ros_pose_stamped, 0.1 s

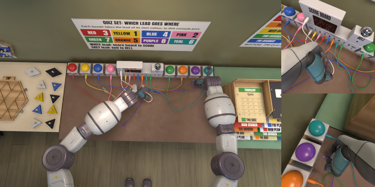R 973 -392 44, 23 56 -80, -4 -81 -58, 0, tips 24 43 133, 27 68 136, 9 56 78. L 876 -37 96, -7 -66 -75, -66 -53 53, 10, tips 24 -36 133, 26 -80 135, 9 -55 93. Base. Camera 627 -4 1236, 22 0 -98, 2 -100 1
right_pose: {position: {x: 0.9733, y: -0.3921, z: 0.0437}, orientation: {x: -0.947, y: 0.056, z: -0.102, w: 0.299}}
right_gripper: {position: 0.0000}
right_thumb: {thumb_x: 0.0244, thumb_y: 0.0432, thumb_z: 0.1329}
right_index: {index_x: 0.0273, index_y: 0.0679, index_z: 0.1360}
right_middle: {middle_x: 0.0089, middle_y: 0.0565, middle_z: 0.0781}
left_pose: {position: {x: 0.8761, y: -0.0365, z: 0.0962}, orientation: {x: 0.870, y: -0.342, z: 0.096, w: 0.343}}
left_gripper: {position: 0.0104}
left_thumb: {thumb_x: 0.0243, thumb_y: -0.0364, thumb_z: 0.1330}
left_index: {index_x: 0.0260, index_y: -0.0798, index_z: 0.1352}
left_middle: {middle_x: 0.0088, middle_y: -0.0546, middle_z: 0.0926}
base: {forward: 0.0000, left: 0.0000, turn_left: 0.000}

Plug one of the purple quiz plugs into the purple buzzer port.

right_pose: {position: {x: 0.9733, y: -0.3921, z: 0.0439}, orientation: {x: -0.947, y: 0.055, z: -0.102, w: 0.299}}
right_thumb: {thumb_x: 0.0255, thumb_y: 0.0480, thumb_z: 0.1316}
right_index: {index_x: 0.0283, index_y: 0.0624, index_z: 0.1325}
right_middle: {middle_x: 0.0089, middle_y: 0.0564, middle_z: 0.0782}
left_pose: {position: {x: 0.8760, y: -0.0365, z: 0.0963}, orientation: {x: 0.870, y: -0.342, z: 0.096, w: 0.343}}
left_gripper: {position: 0.0109}
left_thumb: {thumb_x: 0.0240, thumb_y: -0.0356, thumb_z: 0.1330}
left_index: {index_x: 0.0255, index_y: -0.0800, index_z: 0.1357}
left_middle: {middle_x: 0.0088, middle_y: -0.0546, middle_z: 0.0927}
base: {forward: 0.0001, left: 0.0000, turn_left: 0.000}
